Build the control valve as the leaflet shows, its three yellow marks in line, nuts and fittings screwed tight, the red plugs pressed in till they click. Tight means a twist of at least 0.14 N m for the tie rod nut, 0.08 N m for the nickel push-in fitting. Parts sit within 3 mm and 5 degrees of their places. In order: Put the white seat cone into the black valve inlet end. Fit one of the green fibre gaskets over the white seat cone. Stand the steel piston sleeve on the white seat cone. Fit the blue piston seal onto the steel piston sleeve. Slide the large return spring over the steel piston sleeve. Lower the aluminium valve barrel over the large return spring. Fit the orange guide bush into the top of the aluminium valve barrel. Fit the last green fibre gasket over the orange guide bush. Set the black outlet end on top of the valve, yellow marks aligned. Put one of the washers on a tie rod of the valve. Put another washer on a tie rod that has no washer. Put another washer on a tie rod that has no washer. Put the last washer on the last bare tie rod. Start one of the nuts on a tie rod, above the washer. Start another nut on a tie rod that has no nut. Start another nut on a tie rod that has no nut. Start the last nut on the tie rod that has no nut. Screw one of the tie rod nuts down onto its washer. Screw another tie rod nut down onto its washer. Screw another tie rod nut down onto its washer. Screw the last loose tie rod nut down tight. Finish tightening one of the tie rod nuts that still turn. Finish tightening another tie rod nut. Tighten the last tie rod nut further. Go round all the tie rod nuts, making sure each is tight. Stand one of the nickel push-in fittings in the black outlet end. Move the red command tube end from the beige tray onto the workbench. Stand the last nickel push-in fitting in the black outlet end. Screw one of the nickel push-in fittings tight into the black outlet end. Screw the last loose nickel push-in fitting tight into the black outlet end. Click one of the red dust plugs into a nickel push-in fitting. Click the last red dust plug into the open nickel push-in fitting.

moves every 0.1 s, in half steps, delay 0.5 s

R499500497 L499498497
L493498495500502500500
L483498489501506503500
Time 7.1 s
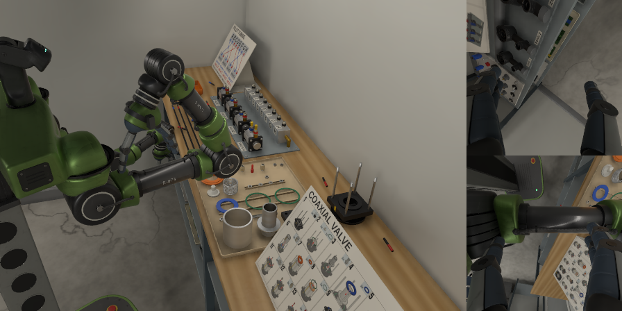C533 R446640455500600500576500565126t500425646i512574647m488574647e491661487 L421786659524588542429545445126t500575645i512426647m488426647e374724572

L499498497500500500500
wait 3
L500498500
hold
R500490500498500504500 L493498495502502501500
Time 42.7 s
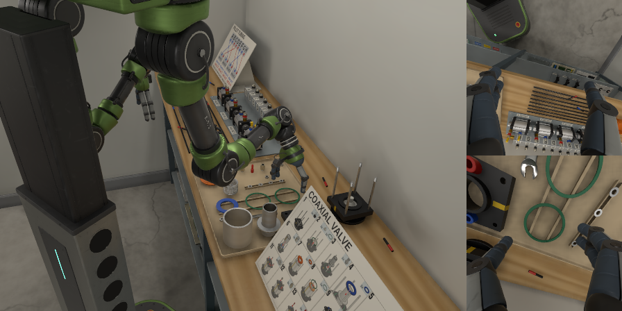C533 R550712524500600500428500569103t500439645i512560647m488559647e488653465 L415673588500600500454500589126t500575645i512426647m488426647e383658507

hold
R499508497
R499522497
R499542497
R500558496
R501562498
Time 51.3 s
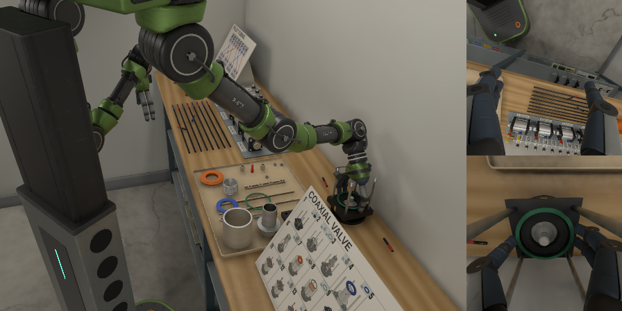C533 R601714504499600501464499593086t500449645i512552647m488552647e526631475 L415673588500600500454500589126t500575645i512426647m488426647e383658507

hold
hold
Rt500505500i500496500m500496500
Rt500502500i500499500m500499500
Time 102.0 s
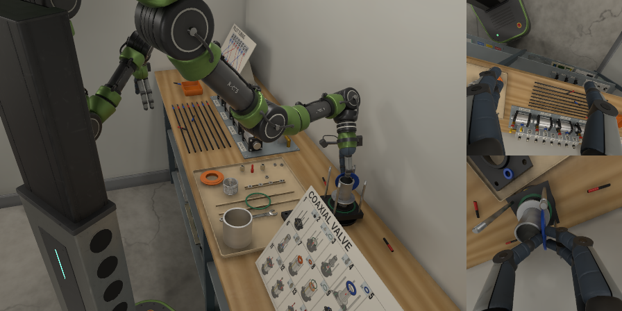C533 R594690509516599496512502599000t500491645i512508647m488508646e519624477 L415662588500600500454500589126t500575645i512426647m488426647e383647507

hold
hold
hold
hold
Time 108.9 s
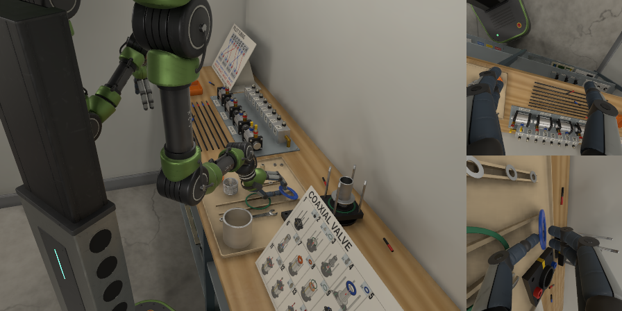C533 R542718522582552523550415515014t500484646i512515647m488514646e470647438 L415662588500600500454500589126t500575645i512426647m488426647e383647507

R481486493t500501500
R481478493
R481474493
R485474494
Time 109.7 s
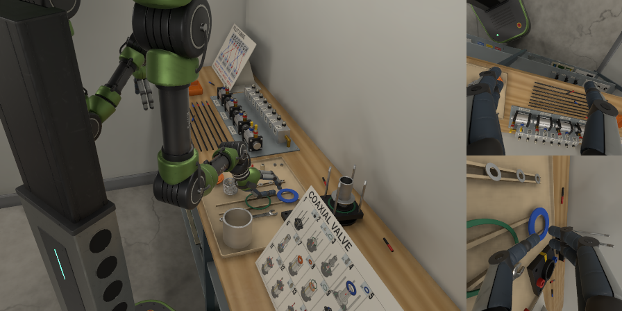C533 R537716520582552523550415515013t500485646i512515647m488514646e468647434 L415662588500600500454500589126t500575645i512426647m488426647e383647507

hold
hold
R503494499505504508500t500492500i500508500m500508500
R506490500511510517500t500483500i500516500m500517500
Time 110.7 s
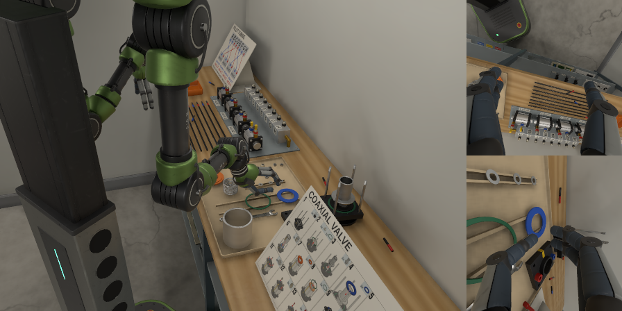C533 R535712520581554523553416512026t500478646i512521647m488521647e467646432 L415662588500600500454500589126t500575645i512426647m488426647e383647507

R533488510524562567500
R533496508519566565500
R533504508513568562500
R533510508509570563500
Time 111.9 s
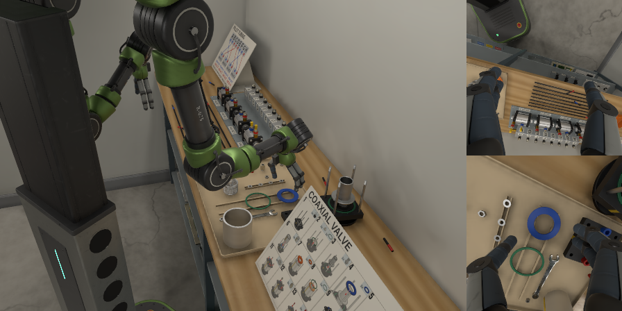C533 R548710523514599504567493426089t500446646i512553647m488553647e486645453 L415662588500600500454500589126t500575645i512426647m488426647e383647507

R498498499
hold
hold
R498508499
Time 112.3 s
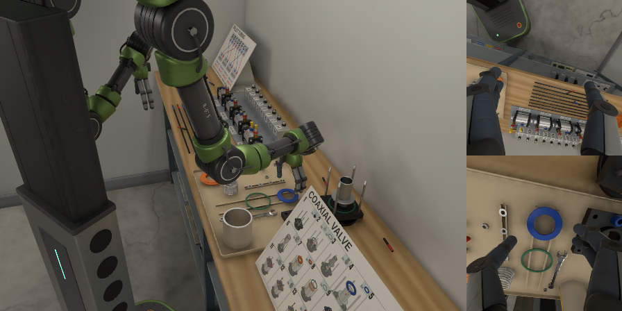C533 R550712524500600500552500415089t500446646i512553647m488553647e492643456 L415662588500600500454500589126t500575645i512426647m488426647e383647507

R498522499
R498542499501500498500
R500556500
R500562500
R501556498
R501542498
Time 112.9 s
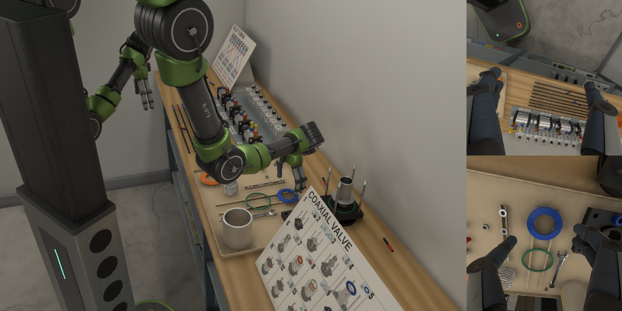C533 R550712524500600500551500414089t500446646i512553647m488553647e492643456 L415662588500600500454500589126t500575645i512426647m488426647e383647507

R499528497
hold
hold
hold
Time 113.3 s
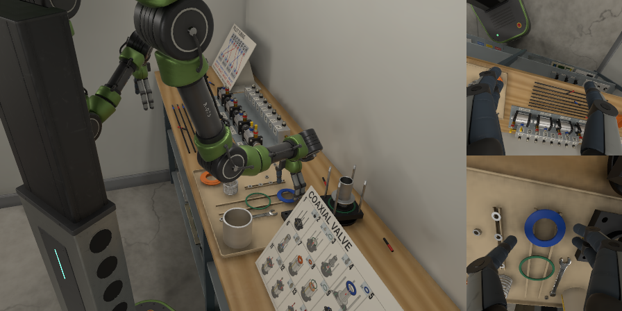C533 R550720524500600500551500414089t500446646i512553647m488553647e493642457 L415662588500600500454500589126t500575645i512426647m488426647e383647507

hold
hold
hold
hold
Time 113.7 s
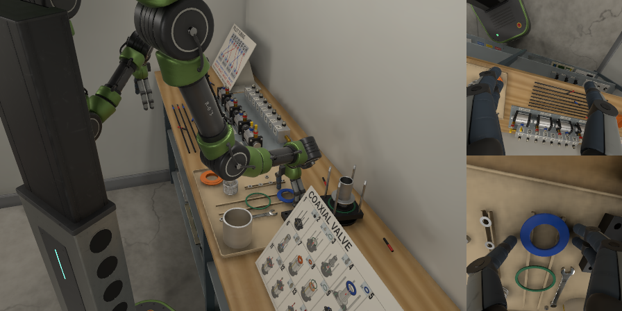C533 R550725524500600500551500414089t500446646i512553647m488553647e495642458 L415662588500600500454500589126t500575645i512426647m488426647e383647507

Rt500504500i500495500m500496500
hold
Ri500495500m500495500
Rt500504500i500495500m500495500
Rt500504500i500495500m500495500
Rt500504500i500495500m500495500
Rt500504500i500495500m500495500
Rt500499500i500499500m500495500
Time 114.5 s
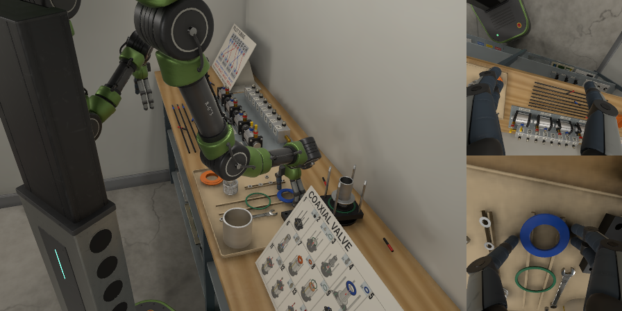C533 R550726524500600500551500414083t500450646i512549646m488550647e495642458 L415662588500600500454500589126t500575645i512426647m488426647e383647507

Rt500503500i500498500m500498500
Rt500508500i500495500m500496500
Rt500513499i500491500m500493500
hold
R499488497t500512499i500490499m500490499
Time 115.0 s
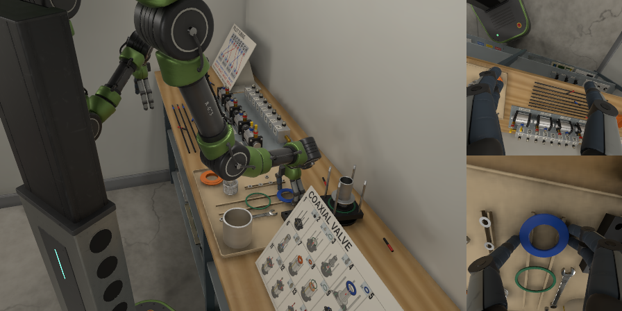C533 R550726524500600500551500414074t500453646i512544646m488544647e495642458 L415662588500600500454500589126t500575645i512426647m488426647e383647507

R499472497i500489499
R505438493
R511400487500502500500
R518364479500504500500
R523342472500506500500
R527332467500508500500
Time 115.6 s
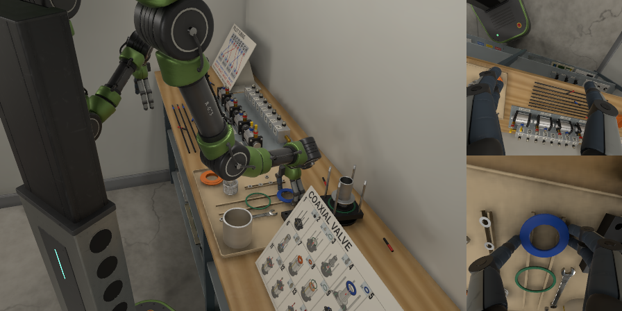C533 R550726524500600500551500414072t500455646i512544647m488544647e494642458 L415662588500600500454500589126t500575645i512426647m488426647e383647507

R528328464497508501500
R537340456497510501500
R551362444497512501500
R571398435500516500500
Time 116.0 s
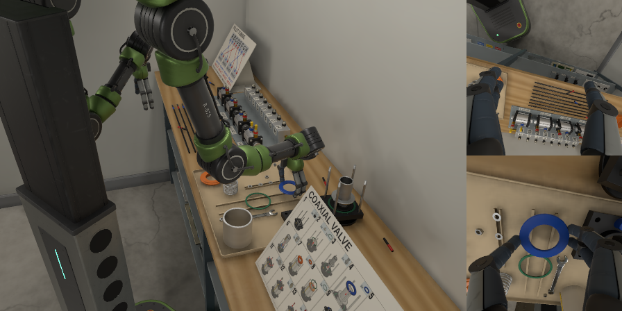C533 R552713523501600501551500414072t500455645i512544646m488544647e492643456 L415662588500600500454500589126t500575645i512426647m488426647e383647507

R597436427500520500500
R620472434500524500500
R639500447500526500500
R640526462498524499500
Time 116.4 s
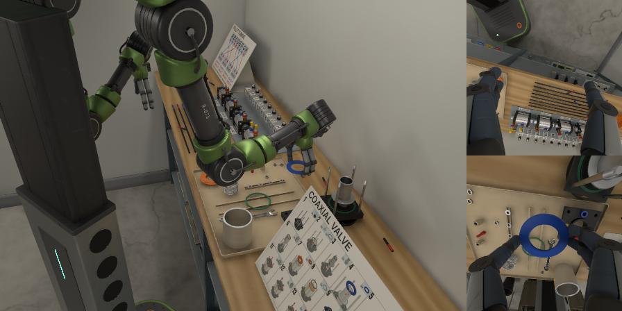C533 R556691519501600501548500412072t500455645i512544646m488544647e493643454 L415662588500600500454500589126t500575645i512426647m488426647e383647507

R624550476498520499500
R591564485499516497500
R553568490
R524560494
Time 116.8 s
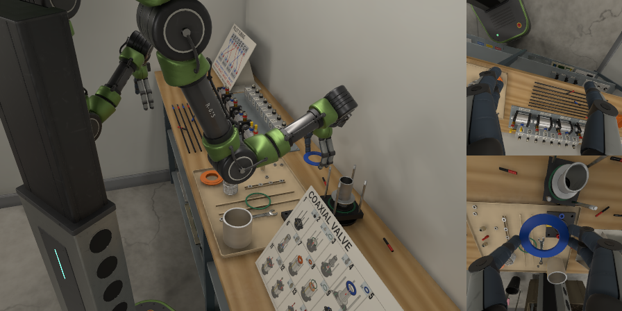C533 R569675508501600501539500408072t500455645i512544646m488544647e501641454 L415662588500600500454500589126t500575645i512426647m488426647e383647507

R508542496
R500526500
hold
hold
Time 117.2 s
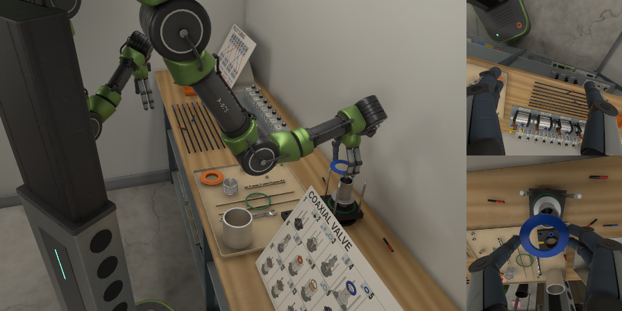C533 R590681503500600500528500404072t500455645i512544646m488544647e514635456 L415662588500600500454500589126t500575645i512426647m488426647e383647507

L498500499
hold
hold
hold
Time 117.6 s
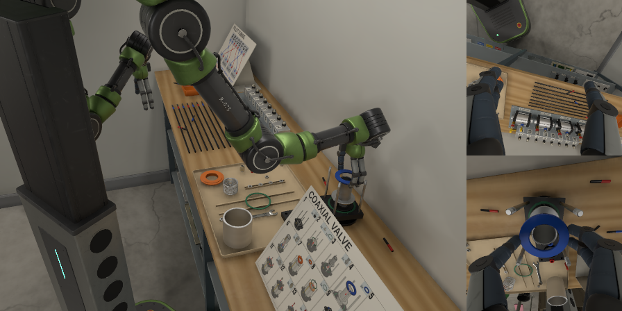C533 R593689502501600500525500403072t500455645i512544646m488544647e516634456 L415662588500600500454500589126t500575645i512426647m488426647e383647507

hold
hold
hold
hold
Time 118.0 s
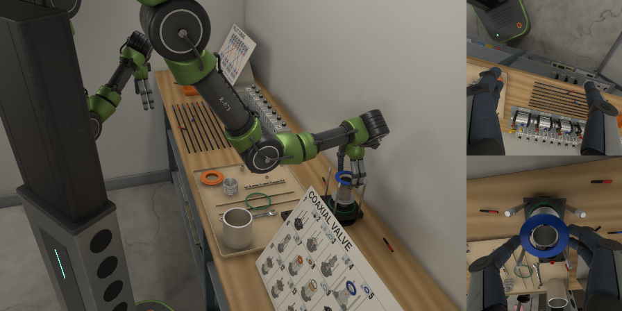C533 R593690503501600500525500403072t500455645i512544646m488544647e515634456 L415662588500600500454500589126t500575645i512426647m488426647e383647507

hold
R496496499
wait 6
R496500499
R497502497501500498500
R497504497
R497506497
R498506499
R498508499
R498506499
R498504499
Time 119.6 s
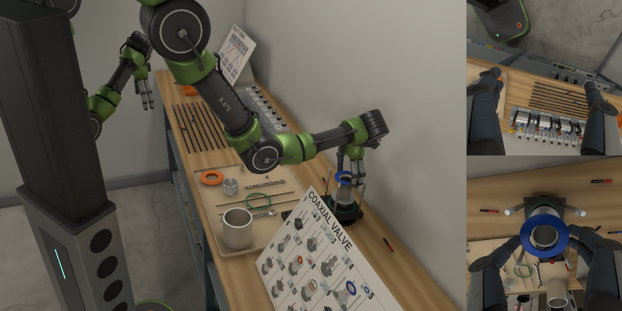C533 R593690503501600500525500403072t500455645i512544646m488544647e515634456 L415662588500600500454500589126t500575645i512426647m488426647e383647507

hold
hold
hold
R498512499
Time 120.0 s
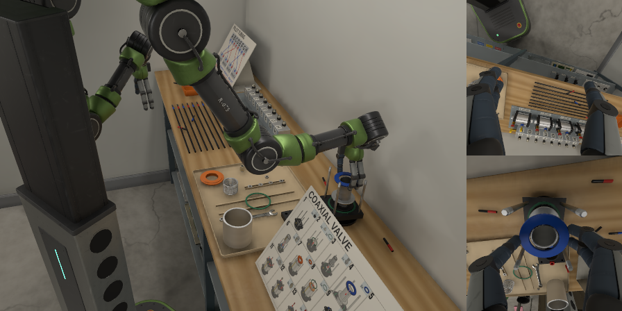C533 R593691502502600500525500403072t500455645i512544646m488544647e515634455 L415662588500600500454500589126t500575645i512426647m488426647e383647507

R498528499
R496548499
R496562499
R496568499
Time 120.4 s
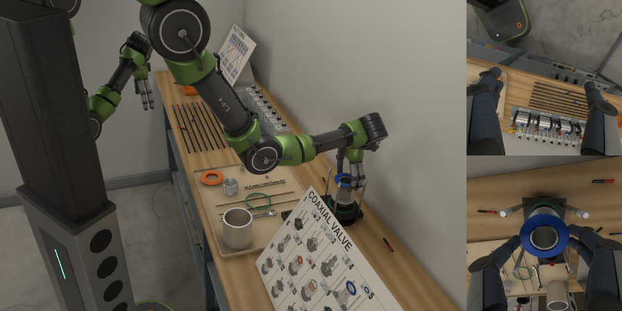C533 R593692502502600500525500403072t500455645i512544646m488544647e515634455 L415662588500600500454500589126t500575645i512426647m488426647e383647507

R498564499
R498550499
R496532499
R496516499
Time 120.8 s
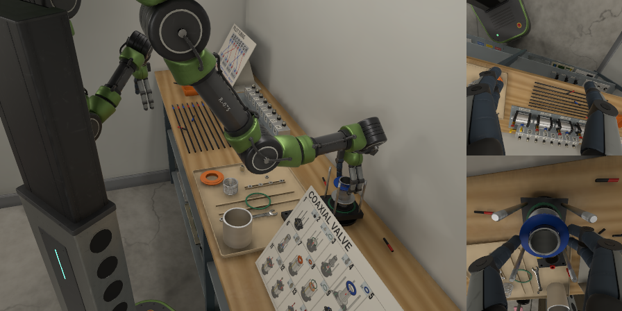C533 R593696502502600500525500403072t500455645i512544646m488544647e515634456 L415662588500600500454500589126t500575645i512426647m488426647e383647507

hold
hold
R498500499
hold
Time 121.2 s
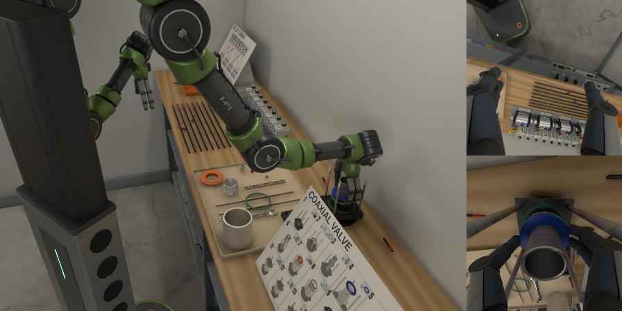C533 R593706502501600500525500403072t500455645i512544646m488544647e516633456 L415662588500600500454500589126t500575645i512426647m488426647e383647507

hold
R498496499t500508500i500492500m500493500
Rt500503500i500497500m500498500
R498492499t500499500i500501500m500501500
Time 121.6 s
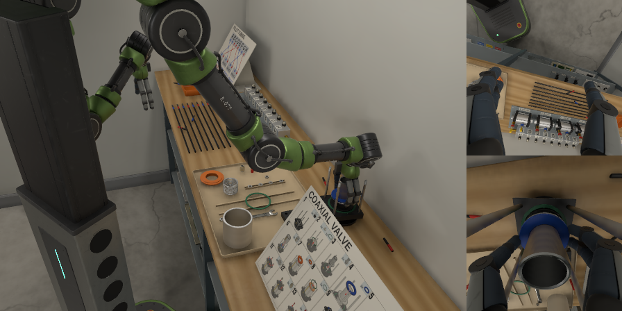C533 R593708502502600500525500403072t500455645i512543646m488544647e517633456 L415662588500600500454500589126t500575645i512426647m488426647e383647507

R498486499t500498500i500502500m500502500
R498466499t500497500i500503500m500503500
R496444499t500496500i500504500m500504500
R496416499t500493500i500508500m500507500
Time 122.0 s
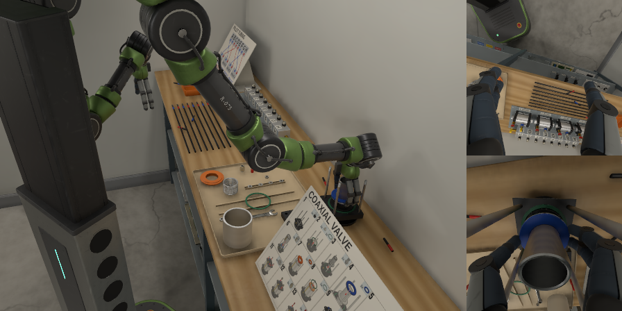C533 R593708502502600500525500403072t500455645i512544646m488544647e517633456 L415662588500600500454500589126t500575645i512426647m488426647e383647507

R496392500t500495500
R489378502500498500500i500504500
R474376507500494500500
R442392517499486502500
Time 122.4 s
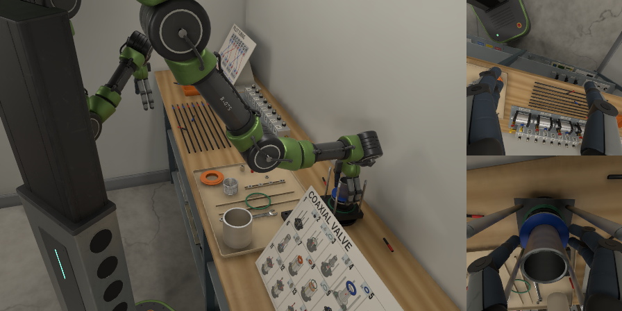C533 R593706502502600500525500403077t500452646i512546647m488546647e516633456 L415662588500600500454500589126t500575645i512426647m488426647e383647507

R410414529499478502500
R379442538499470502500
R357464547499466502500
R343482551499462502500
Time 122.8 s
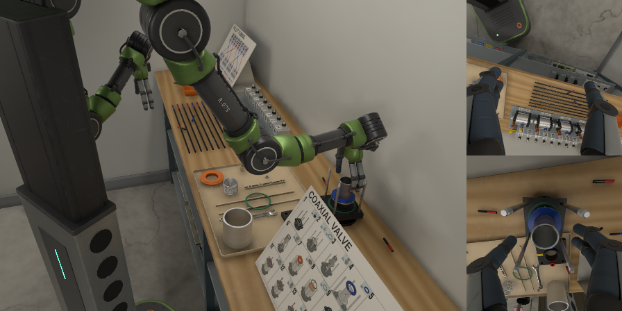C533 R592689503502600501526500403089t500446646i512553647m488552647e514634455 L415662588500600500454500589126t500575645i512426647m488426647e383647507

R336492552499460504500
R333496553499460504500
R333498553499460502500
R333500553499460502500
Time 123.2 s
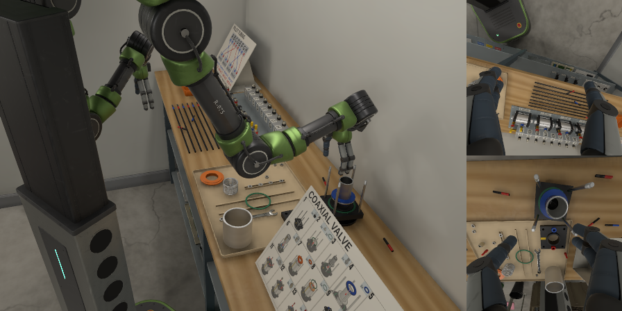C533 R579676507502600501537500407089t500446646i512553647m488552647e508637456 L415662588500600500454500589126t500575645i512426647m488426647e383647507

R333500553499458502500
R333500553499458502500
R336502552501460503500
R347520550500462504500
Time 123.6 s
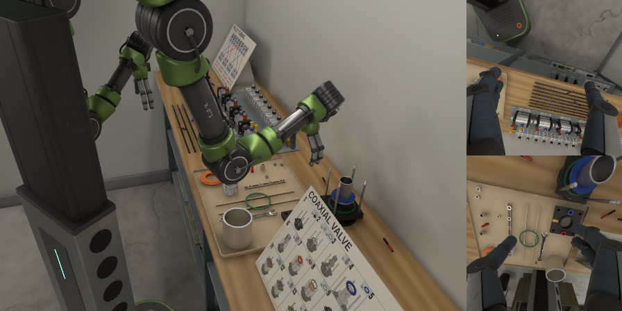C533 R558675514501600500553499415089t500446646i512553647m488552647e496642455 L415662588500600500454500589126t500575645i512426647m488426647e383647507

R362542545500466504500
R386580537501472503500
R409612526501478503500
R428636520501484503500
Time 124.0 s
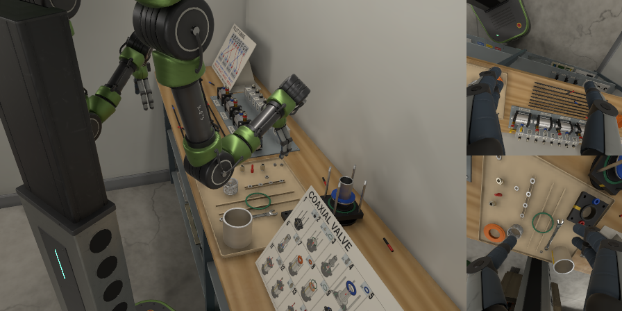C533 R529675524501600500572499430089t500446646i512553647m488552647e485645453 L415662588500600500454500589126t500575645i512426647m488426647e383647507

R443640515501486503500
R457622512502490501500
R469592508502492501500
R482556504
